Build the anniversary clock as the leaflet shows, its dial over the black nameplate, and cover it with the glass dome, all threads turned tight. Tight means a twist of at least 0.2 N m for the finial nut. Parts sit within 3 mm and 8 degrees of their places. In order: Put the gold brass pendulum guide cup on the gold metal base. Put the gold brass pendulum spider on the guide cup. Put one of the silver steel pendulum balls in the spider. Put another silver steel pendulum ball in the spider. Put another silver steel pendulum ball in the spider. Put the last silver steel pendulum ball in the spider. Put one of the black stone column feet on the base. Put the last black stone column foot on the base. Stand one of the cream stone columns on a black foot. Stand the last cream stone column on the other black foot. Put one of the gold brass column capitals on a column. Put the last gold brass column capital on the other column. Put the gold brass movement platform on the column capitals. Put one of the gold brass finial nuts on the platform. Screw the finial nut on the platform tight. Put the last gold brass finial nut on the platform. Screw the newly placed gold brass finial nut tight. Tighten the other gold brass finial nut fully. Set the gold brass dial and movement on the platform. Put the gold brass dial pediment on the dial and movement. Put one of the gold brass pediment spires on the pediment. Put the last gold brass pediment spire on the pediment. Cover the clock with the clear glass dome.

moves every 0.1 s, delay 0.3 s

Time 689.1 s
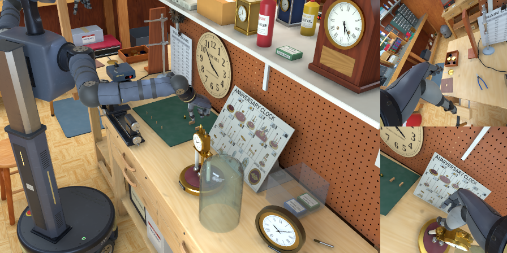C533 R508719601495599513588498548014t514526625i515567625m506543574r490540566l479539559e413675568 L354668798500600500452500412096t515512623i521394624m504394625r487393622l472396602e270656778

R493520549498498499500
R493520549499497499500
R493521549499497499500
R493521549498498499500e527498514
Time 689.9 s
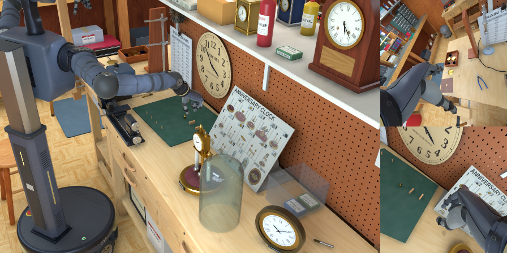C533 R502737645497600507584499555014t514526625i515567625m506543574r490540566l479539559e427670575 L354668798500600500452500412096t515512623i521394624m504394625r487393622l472396602e270656778

R493522548498498499500
R493522548498498499500
R493521548498498499500
R493521546498498498500
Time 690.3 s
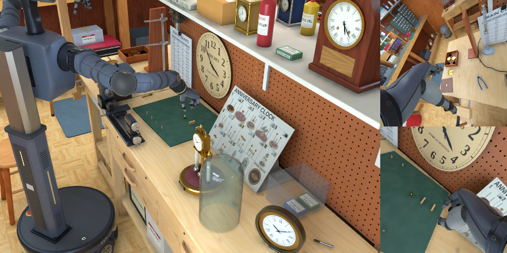C533 R499746667497600504581500558014t514526625i515567625m506543574r490540566l479539559e441673585 L354668798500600500452500412096t515512623i521394624m504394625r487393622l472396602e270656778

R494517539499498498500
R496512528
R497511517500499500500
R498513509
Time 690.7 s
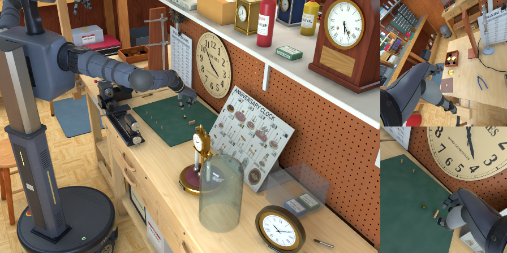C533 R496756688499600501579500561014t514526625i515567625m506543574r490540566l479539559e455677601 L354668798500600500452500412096t515512623i521394624m504394625r487393622l472396602e270656778

R500515504
R500515502
R500511500
hold
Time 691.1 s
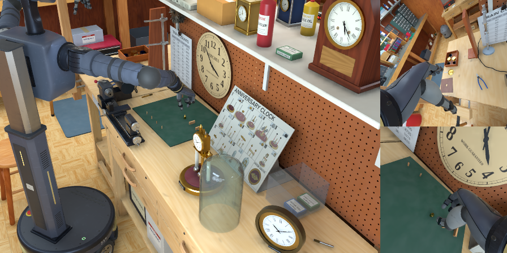C533 R494762697499600500578500562014t514526625i515567625m506543574r490540566l479539559e460679610 L354668798500600500452500412096t515512623i521394624m504394625r487393622l472396602e270656778

hold
hold
hold
R500506500
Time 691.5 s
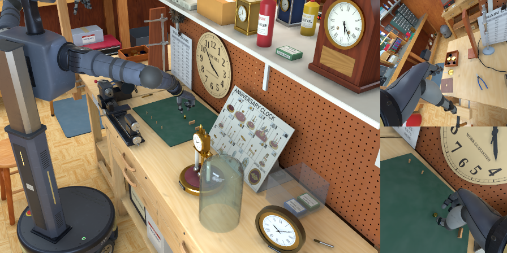C533 R495767697499600500578500562014t514526625i515567625m506543574r490540566l479539559e461680612 L355668798500600500452500412096t515512623i521394624m504394625r487393622l472396602e270656778

R500513500
R500516500
R500516500
R499515500
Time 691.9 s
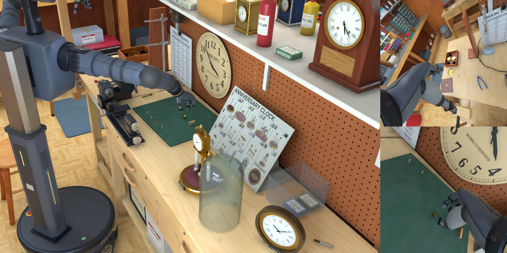C533 R494768697500600500578500562014t514526625i515567625m506543574r490540566l479539559e462680612 L354668798500600500452500412096t515512623i521394624m504394625r487393622l472396602e270656778

R499513500
R500507500
R500502500
hold
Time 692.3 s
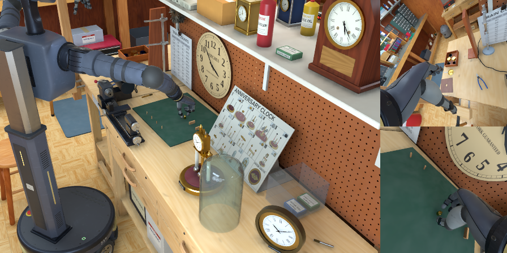C533 R494775697499600500578500562014t514526625i515567625m506543574r490540566l479539559e463682615 L354668798500600500452500412096t515512623i521394624m504394625r487393622l472396602e270656778

Rt501506500i500497500
Ri500496500
Rt501507500i500495500
Rt500507499i500495500
R501501500t500507499i500495500
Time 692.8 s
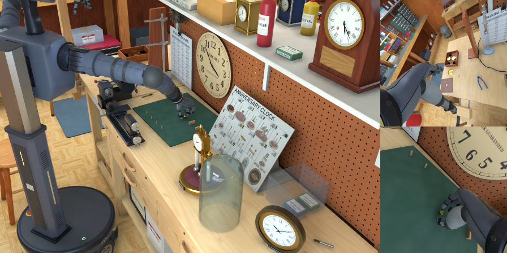C533 R494776697500600500578500562013t514527625i515566625m506543574r490540566l479539559e463682616 L354668798500600500452500412096t515512623i521394624m504394625r487393622l472396602e270656778

Rt500507499i500495500
Ri500495500
Rt500501499i500498499
Rt501506498i501494498m500500499r500500499l500501499
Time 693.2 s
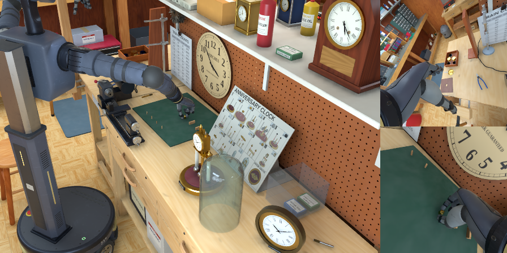C533 R494776697499600500578500562004t515533624i515561626m506543574r490540566l479539559e463682616 L354668798500600500452500412096t515512623i521394624m504394625r487393622l472396602e270656778

Rt501510497i502490496m500500497r500500497l500500497
Ri502489496l501500497
R500498500t501511497i502489496m500500497r500500497l501500497
R500494500m500500497r500500497l501501497
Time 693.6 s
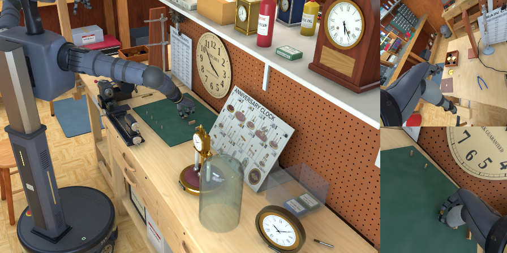C533 R494776697500600500578500562002t515534624i516559625m506543574r490540566l479539559e463682616 L354668798500600500452500412096t515512623i521394624m504394625r487393622l472396602e270656778

R500489500m500500497
R500486500m500500497r500500497l500500498
R500485500m500500497r500501497l500500498
R499487500
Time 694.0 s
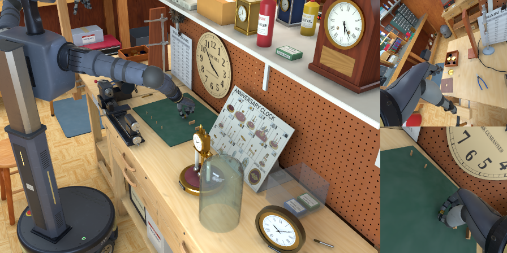C533 R494775697500600500578500562001t515535624i516558625m506544570r490540562l479539555e463682616 L354668798500600500452500412096t515512623i521394624m504394625r487393622l472396602e270656778

R499492500m500500497r500501498l500501498
hold
Rm500500497r499501498
hold
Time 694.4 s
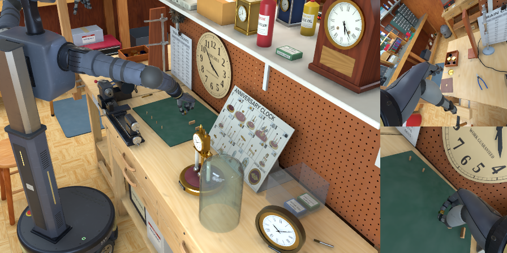C533 R494769697500600500578500562001t515535624i516558625m506544567r490541558l479540553e462681613 L354668798500600500452500412096t515512623i521394624m504394625r487393622l472396602e270656778

R500499500m500501498l500501499
R500494500r500502499
R501488500
R501485498
R500484495
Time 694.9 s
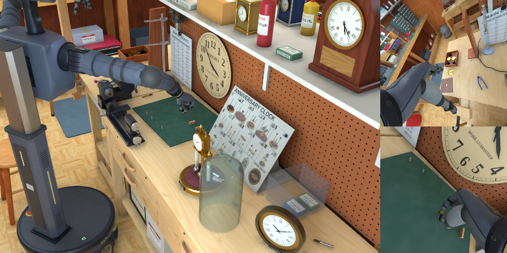C533 R494769697500600500578500562001t515535624i516558625m507544563r490542556l478541551e462680613 L354668798500600500452500412096t515512623i521394624m504394625r487393622l472396602e270656778

R501486490
R503488483e490497483
R505485472e485496473
R506480461e478494465
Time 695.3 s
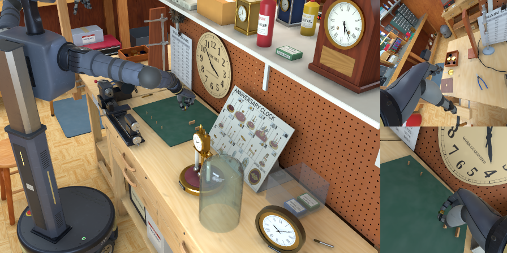C533 R495763696500600500578500562001t515535624i516558625m507545563r490543556l478541551e460679609 L354668798500600500452500412096t515512623i521394624m504394625r487393622l472396602e270656778

R507477455500501500500e472492462
R507476454e471492466
R507476454
R508476454
